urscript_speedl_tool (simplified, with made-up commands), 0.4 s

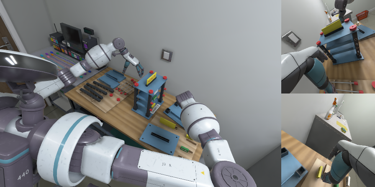R 378 783 532, -1 100 0, 83 1 -55, 37, tips 21 18 153, 21 98 155, 9 54 93. L -31 687 992, -1 100 0, -97 -1 23, 119, tips 21 14 152, 30 -130 154, 6 -130 154. Base. Camera 890, 3 67 74, 100 -5 0

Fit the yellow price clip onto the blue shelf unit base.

right: speedl(in_tool([0.002, -0.015, 0.050, 0.01, 0.01, -0.26]), a=5)
right: rq_move(174)
right: set_thumb([0.000, 0.000, 0.000])
right: set_index([0.000, 0.000, 0.000])
right: set_middle([0.000, 0.000, 0.000])
left: speedl(in_tool([0.000, 0.000, 0.000, 0.00, 0.00, 0.00]), a=5)
left: rq_move(0)
left: set_thumb([0.000, 0.000, 0.000])
left: set_index([0.000, 0.000, 0.000])
left: set_middle([0.000, 0.000, 0.000])
set_base([0.000, 0.000, 0.000])
